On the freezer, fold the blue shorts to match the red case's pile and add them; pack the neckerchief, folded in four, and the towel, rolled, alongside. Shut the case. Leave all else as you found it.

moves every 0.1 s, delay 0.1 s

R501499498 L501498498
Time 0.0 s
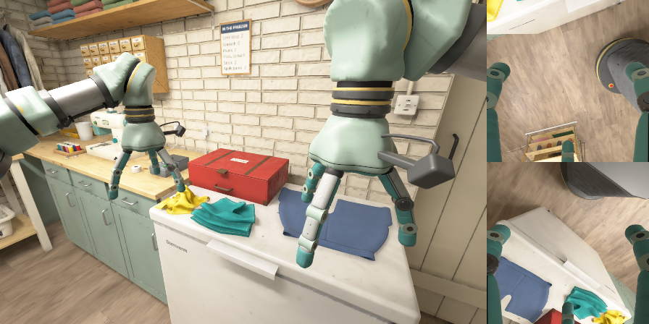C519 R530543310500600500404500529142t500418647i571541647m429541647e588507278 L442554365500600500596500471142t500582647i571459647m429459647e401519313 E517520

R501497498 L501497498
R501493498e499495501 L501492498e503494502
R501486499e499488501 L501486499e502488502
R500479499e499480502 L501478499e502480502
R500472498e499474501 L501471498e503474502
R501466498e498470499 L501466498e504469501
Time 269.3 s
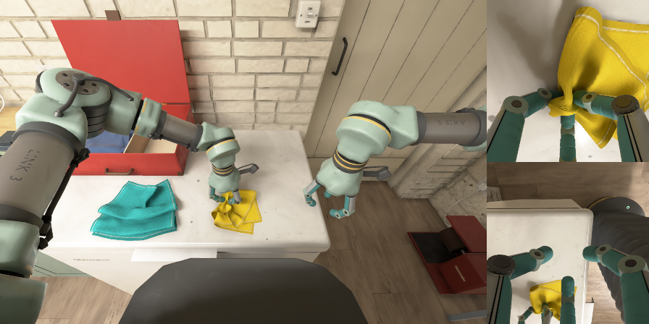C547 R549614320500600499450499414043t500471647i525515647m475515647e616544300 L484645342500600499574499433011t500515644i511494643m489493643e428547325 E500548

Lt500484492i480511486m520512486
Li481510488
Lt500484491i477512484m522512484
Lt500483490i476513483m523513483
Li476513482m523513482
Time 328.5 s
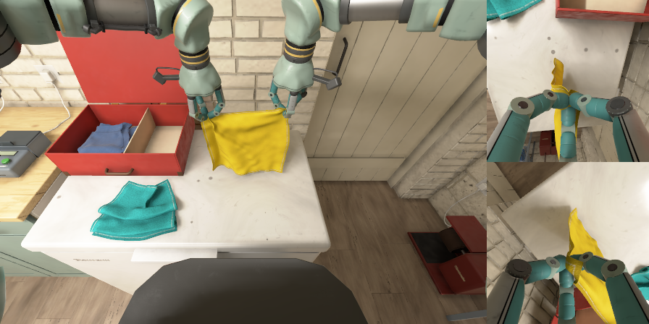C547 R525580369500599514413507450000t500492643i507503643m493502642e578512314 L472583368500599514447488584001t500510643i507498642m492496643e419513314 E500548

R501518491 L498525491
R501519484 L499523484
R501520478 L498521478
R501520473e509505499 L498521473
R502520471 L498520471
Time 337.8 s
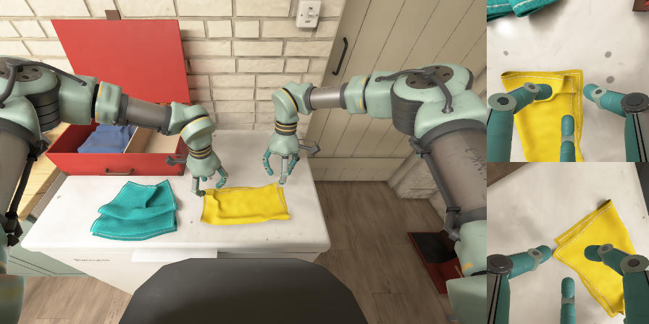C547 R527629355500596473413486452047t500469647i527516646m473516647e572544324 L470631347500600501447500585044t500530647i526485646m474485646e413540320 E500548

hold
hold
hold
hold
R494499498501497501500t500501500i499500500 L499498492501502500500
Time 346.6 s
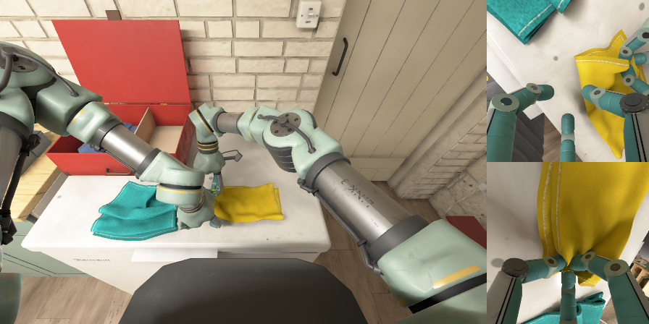C547 R472641346500594466474467409003t500489643i508505642m493505642e521562320 L470633319501598521496479598040t500528646i524486647m476486647e414535320 E500548

hold
hold
R502498498
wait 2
R502500498507500500500
R501502497514500500500
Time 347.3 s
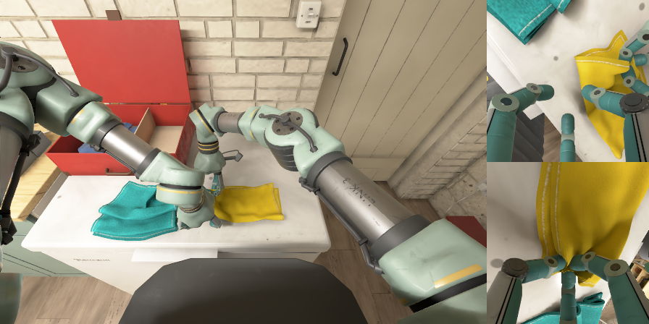C547 R472641346500594466474467409003t500489643i508505642m493505642e521562320 L470633319501598521496479598040t500528646i524486647m476486647e414535320 E500548

R501504496519500500500
R499505495521500501500
R498507495520500501500
R497508496518500501500
R498506496512500500500t500510494i486491490m513492490
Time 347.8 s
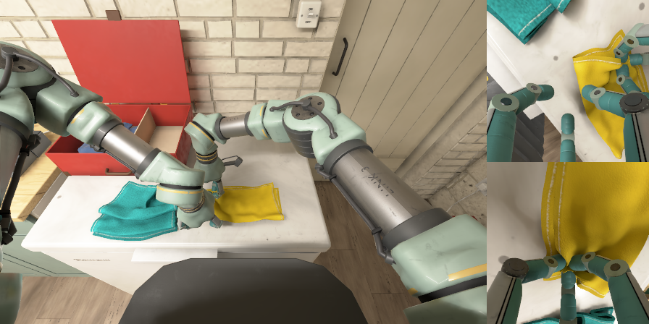C547 R472644346501599489474490404003t500489643i508505642m493505642e529556323 L470633319501598521496479598040t500528646i524486647m476486647e414535320 E500548

R499502498t500493501i504502500m495502500
R499499499t500481503i517509504m482510504
R499498500t500479504i520512505m479512505
R499498500t500482503i517510504m483510504
R499499500t500487502i510506502
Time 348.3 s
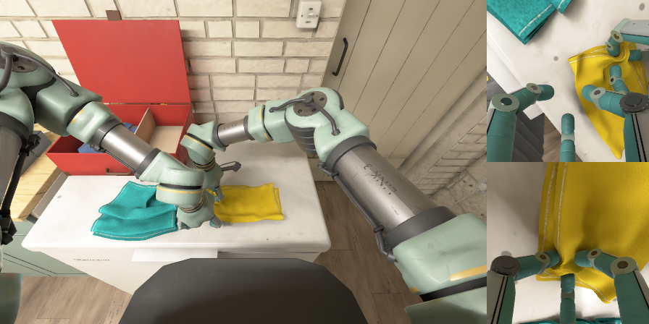C547 R471645346501600500474500403029t500476645i519511645m481511645e530554324 L470633319501598521496479598040t500528646i524486647m476486647e414535320 E500548

R499500500t500492501i507504501m494504501
R499500500i505503501m495503501
R499500499500500501500t500498500i501501500m499501500
R500499499t500507499i491495498m508495498
R500497499t500515496i482490494m517490494
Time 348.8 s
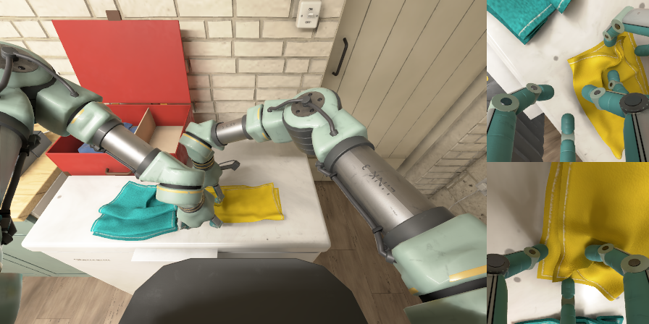C547 R470645346501600500474500403050t500464647i528516646m473516646e529554323 L470633319501598521496479598040t500528646i524486647m476486647e414535320 E500548

R501494499500500500500t500522492i475485488m524485488
R501488498t500516495i482490492m517490492
R501482498t500491503i514508505m486508505
R503475499t500485506i521513509m479513509
R506470500i521513508m480513508
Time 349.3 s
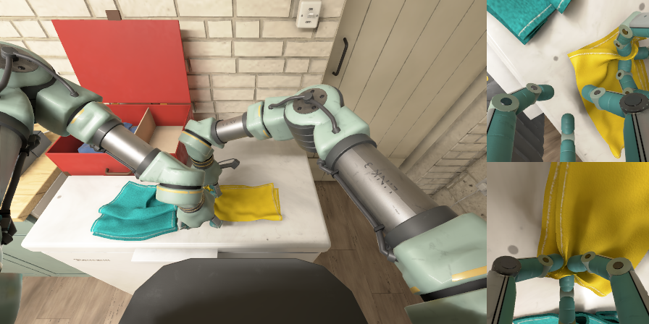C547 R470642346500600500474500403009t500483642i509505640m490505640e529552323 L470633319501598521496479598040t500528646i524486647m476486647e414535320 E500548

R506475500i509505503m492505503
Ri502501500m499501500
Ri499500499
hold
Ri499500500
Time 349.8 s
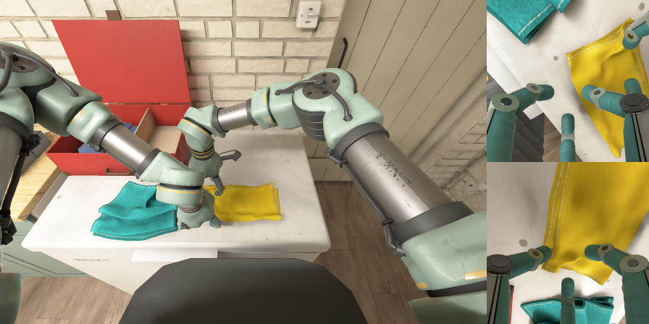C547 R471634347500600500474500403047t500469646i528516647m473516647e532546324 L470633319501598521496479598040t500528646i524486647m476486647e414535320 E500548

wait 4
R501499499
hold
hold
R508495499500502502500t500499500i501500500 L504498499499499500500
R517491500500504504500t500498500m499501500 L508497500499497500500
R530486501499507507500 L513495502498494499500e510499502
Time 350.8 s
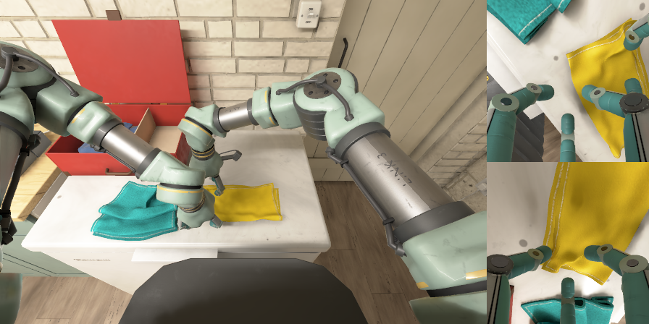C547 R472634347499600500473500404046t500469646i527516647m473516647e532546324 L470633319501598521495480598040t500528646i524486647m476486647e415535320 E500548

R541483501499510509500t500498500i502501500m498501500 L518495503498492499500
R549482500499512511500 L523494504498491499500
R553481499499513511500t500498500i502501500m498501500 L526494504497490498500
R555484499498512512500 L528495503497489498500
R556487498497512513500t500498500i502501500m498501500e576500489 L529497503497488498500
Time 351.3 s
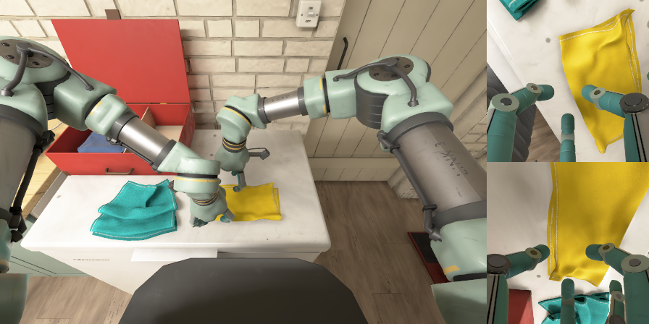C547 R489627347486599500460494409051t500466646i529517647m471517647e555542326 L478631320500599517484483597040t500528646i524486647m476486647e420535321 E500548

R558490498496512515500 L532498503497487498500
R560491497495511516500t500498500i502501500 L535499504497486498500
R562493496495511517500t500499500 L538500504496486498500
R562493494495510517500t500498500i501501500m498501500 L540501504496486499500e534511506
R562494494495510517500t500499500 L542501504497486499500
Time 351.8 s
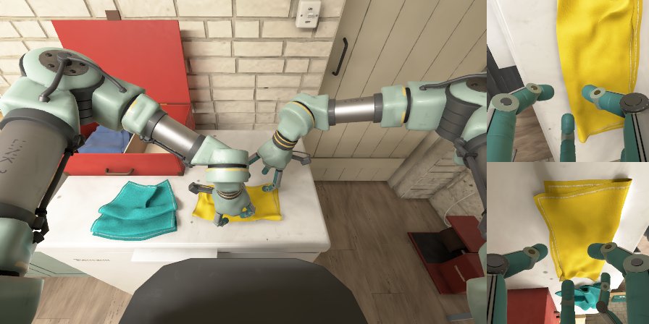C547 R512624347465593498448479417056t500464647i531518647m469518647e589544318 L491631322500599512465488593040t500528646i524486647m476486647e429539324 E500548

R561495493495510517500t500498500i502501500m498501500 L542501504497486498500
R559496493495511517500 L540501504497486498500
R556496492495511517500t500498500i502501500m498501500 L537502504497486498500
R552497493495510517500 L534502503497486498500
R549498493494510517500t500498500i502501500m498501500 L531503504497486498500
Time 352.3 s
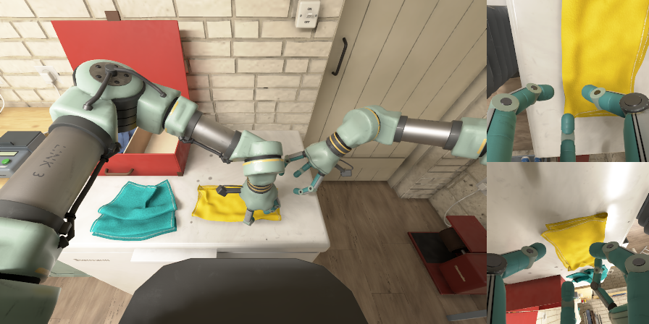C547 R536622345443582498444459428061t500461647i533519647m467519647e616553300 L508633325499600507447493585040t500528646i524486647m476486647e443544326 E500548

R545500493493509518500 L527506504497487499500
R542501493493508519500t500498500i502502500m498501500 L525509505497489499500
R538503492492508519500 L522514504496491499500
R534503492492507519500t500498500i502501500m498501500 L518517504497492499500
R527503493492507519500 L512520502497493500500
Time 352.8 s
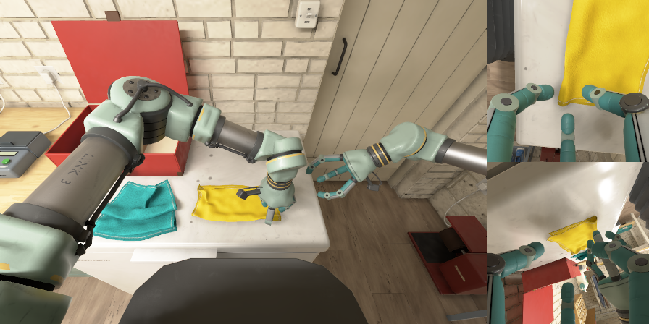C547 R554622343423564499449438440066t500459647i535521647m465520647e628561284 L519637327500600502434498575040t500528646i524486647m476486647e453550326 E500548

R520503494493506518500t500498500i502501500m498501500 L506520501498495500500
R513503495494505515500 L502519500499497500500
R508502496495503511500 L500515499
R503501497497502507500 L499510499
R501500498 L499504499
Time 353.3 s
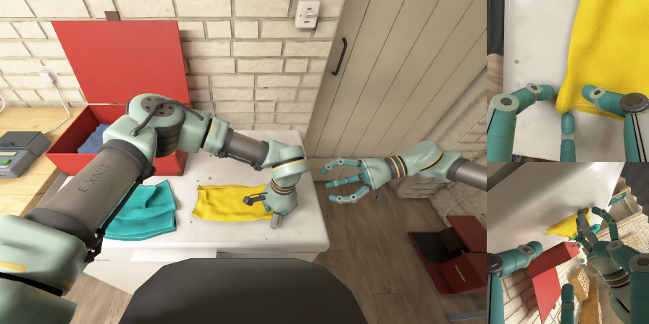C547 R561623341411546500461423450070t500457646i537521647m463521647e630568278 L522645327500600500429500571040t500528646i524486647m476486647e457558325 E500548

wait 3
Lm499500500
Lt500501501
R497499499
Li501500500
R497498499
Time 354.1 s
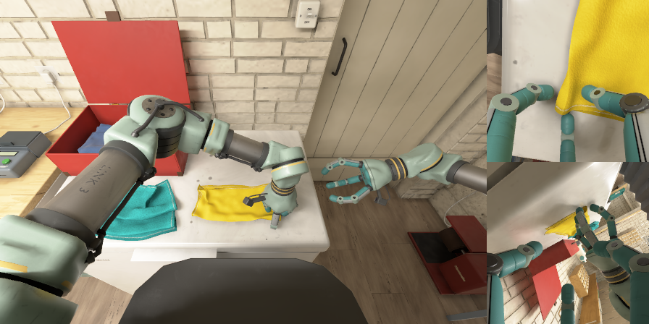C547 R561624341410544500462422451070t500457646i537521647m463521647e630569278 L522645328500600500429500571039t500527646i524486647m476486647e457558325 E500548

R498498499
hold
Lt500502501
hold
Lt500499500i498501499m502502499
Lt500494498i492504497m508505497
Lt500489496i486508494m514508494
Lt500486495i483510492m517510492
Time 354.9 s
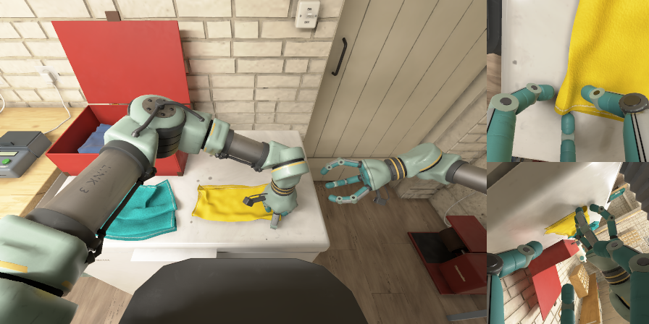C547 R561624341410544500462422451070t500457646i537521647m463521647e630569278 L522645328499600500429499571036t500526646i522487646m478487646e457558325 E500548

Lt500504502i504498502m496497502
Lt500509504i510494505
Lt500508504i509494506m490494506
Lt500506503
L498500500t500501502i499501501m501501501
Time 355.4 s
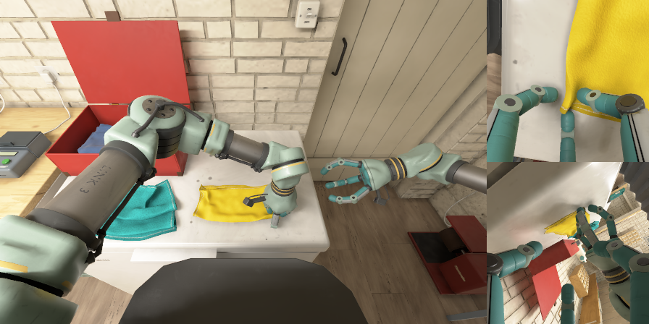C547 R561624341410544500462422451070t500457646i537521647m463521647e630569278 L522645327500600500429500571029t500522645i520488646m480488646e457558325 E500548

Lt500498500i495503498m505503498
L497501500t500491497i487508494m513508494
Lt500486494i481511490m519511490
Lt500490496i487507494m513507494
L499499499t500505503i506497504m494497504
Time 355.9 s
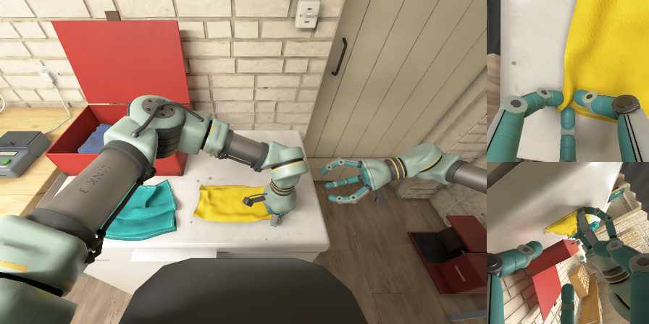C547 R561624341410544500462422451070t500457646i537521647m463521647e630569278 L521645327500600500429500571008t500514643i509495642m490494642e457558325 E500548

Lt500500501i499500501m500500501
Lt500494498i492504496m506504497
Lm510505495
Lt500493497i491505495m509505495
Lt500492497i489505495m510506495
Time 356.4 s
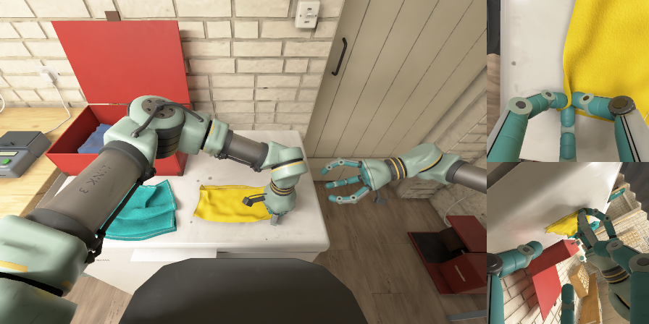C547 R561624341410544500462422451070t500457646i537521647m463521647e630569278 L521645328500600500429500571004t500512643i508496642m492495642e457559325 E500548

L498499499t500486493i482509488m517510489
Lt500484491i479511485m520512486
Lt500481488i476512481m523514482
Lm523514481
L498499500i475513480
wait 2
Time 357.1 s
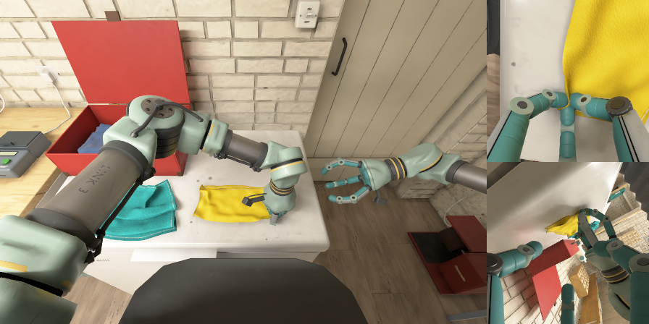C547 R561624341410544500462422451070t500457646i537521647m463521647e630569278 L521645328500600500429500571002t500510643i508497643m493496643e456558325 E500548

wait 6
L499494500500501499500
L499488501500503498500
L499479504500505497500i475513481
L500472506500507496500
L501467508501509495500
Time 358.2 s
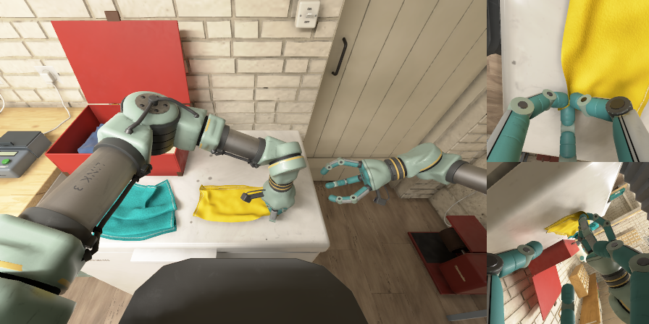C547 R561624341410544500462422451070t500457646i537521647m463521647e630569278 L521641329502600500432501573001t500510643i508497643m493496643e455557325 E500548

L501465510502512495500t500481488
L502464512503514495500
L502464514504516496500
L503464515505517495500
L502464516505518495500
